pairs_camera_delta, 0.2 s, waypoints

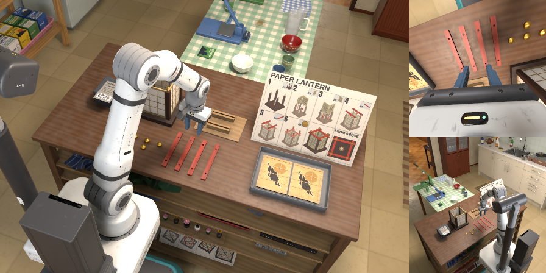R -42 -29 1503, -7 64 77, -87 -42 26, 40. Base. Camera 1282, 6 -64 -76

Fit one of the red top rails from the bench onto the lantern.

position x=+18 y=+69 z=+45 rotation rx=+0.3 ry=-5.7 rz=-7.8 | base forward=+0 left=+0 turn_left=+0.0
